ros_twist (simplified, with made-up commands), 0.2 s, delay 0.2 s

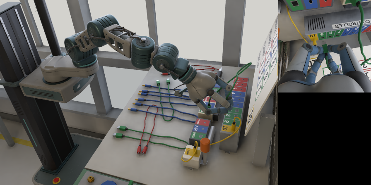R 876 -149 1017, 72 12 -68, 50 60 63, 4, tips 0 -15 155, 22 0 158, 0 8 155, -8 0 155. Base. Camera 953 -899 1634, -37 72 -59, 92 38 -12

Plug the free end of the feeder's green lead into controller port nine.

twist: {linear: {x: 0.026, y: 0.000, z: -0.035}, angular: {x: 0.00, y: 0.00, z: 0.00}}
gripper: {position: 0.000}
thumb: {thumb_x: 0.000, thumb_y: -0.011, thumb_z: 0.009}
index: {index_x: 0.016, index_y: 0.000, index_z: 0.020}
middle: {middle_x: 0.000, middle_y: 0.014, middle_z: 0.020}
ring: {ring_x: -0.014, ring_y: 0.000, ring_z: 0.015}
cmd_vel: {linear: {x: 0.000, y: 0.000}, angular: {z: 0.00}}
